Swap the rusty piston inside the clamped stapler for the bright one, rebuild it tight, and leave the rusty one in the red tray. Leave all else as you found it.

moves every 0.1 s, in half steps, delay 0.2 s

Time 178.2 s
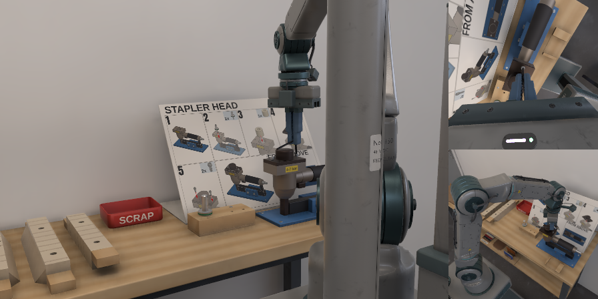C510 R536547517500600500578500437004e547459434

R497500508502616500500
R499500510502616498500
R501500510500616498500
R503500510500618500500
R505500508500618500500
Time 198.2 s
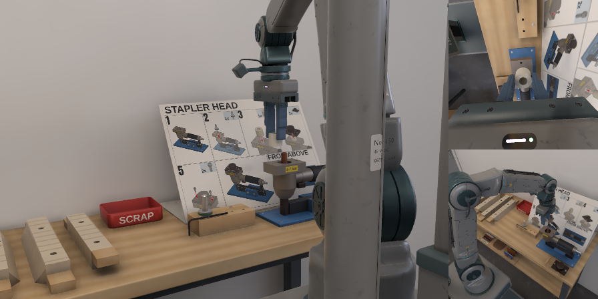C510 R520544511500600500452500588031e539457429

R433560474
R458586484
R481598494
R494598497500498500500e490518547
R500584498
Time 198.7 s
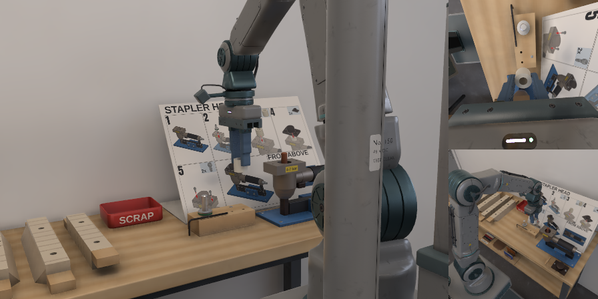C510 R504562505500600500452500588031e534459434

R502564500
R500540500
R500524500
R500512500
hold
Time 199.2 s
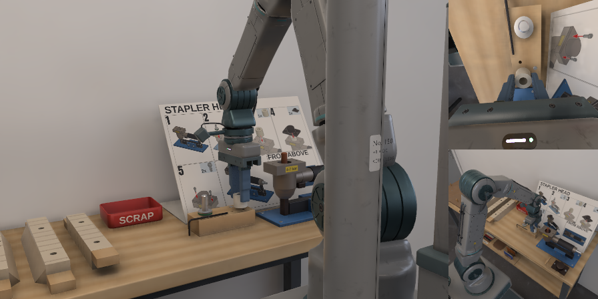C510 R504578505500600500451500587031e532463442

hold
R500498500500500500513
hold
hold
R500500500
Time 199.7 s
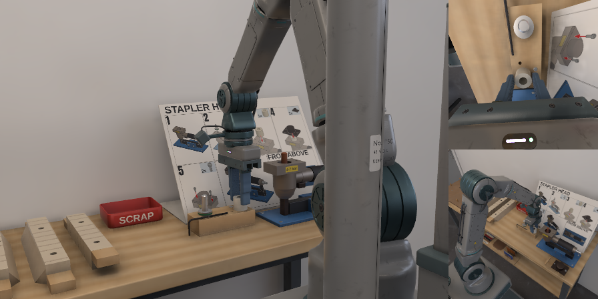C510 R504578505500600500451500587044e532463443

R500498500
R500484500
R500466500
R500436500
R502412502
R508400503
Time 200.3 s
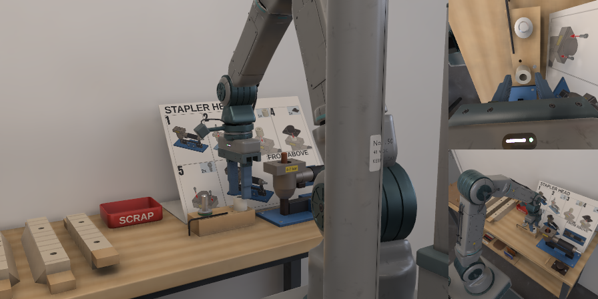C510 R504568505500600500451500587044e533461438

R519402506500500500484
R546426518
R575456529
R594482536
R594500536498500500500
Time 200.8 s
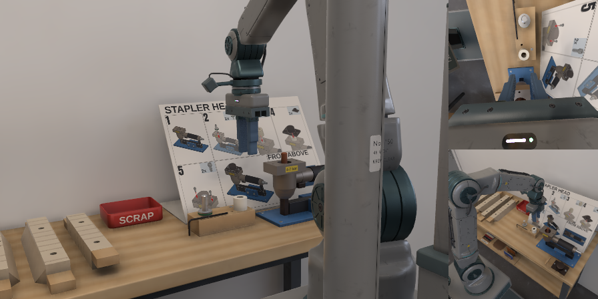C510 R514549508500600501451500587028e538458430

R573520528
R546536518
R521540506
R506534501
R500520500
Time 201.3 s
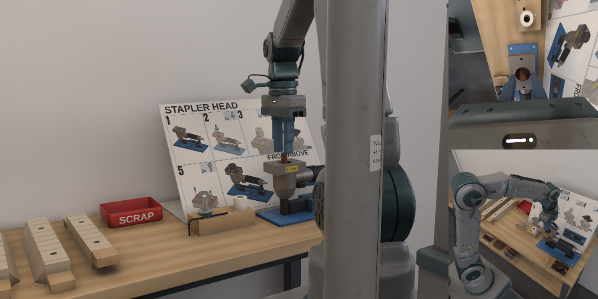C510 R531554515500600499451500587028e541459435

hold
hold
R500498500500500500483
hold
R500500500
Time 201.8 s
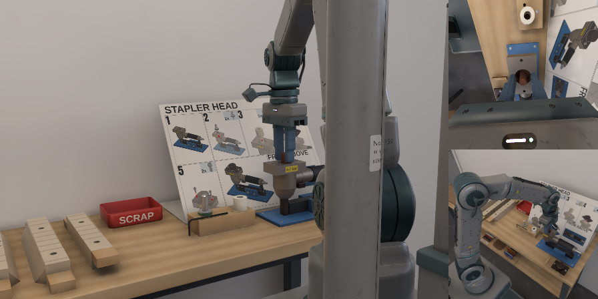C510 R531557515500600500451500587027e541460436

hold
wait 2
R500484500
R498462500
R496432500
R488414499
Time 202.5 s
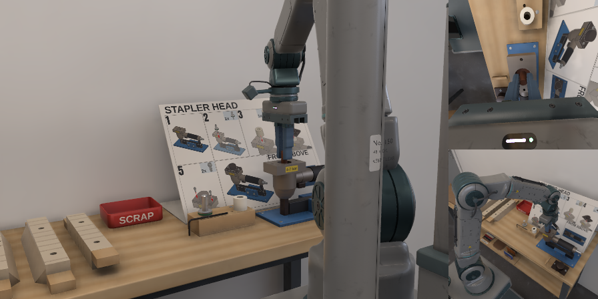C510 R530553515500600500451500587014e541459434

R457432490
R420466483500502500500
R398490481
R394500479
R394504479
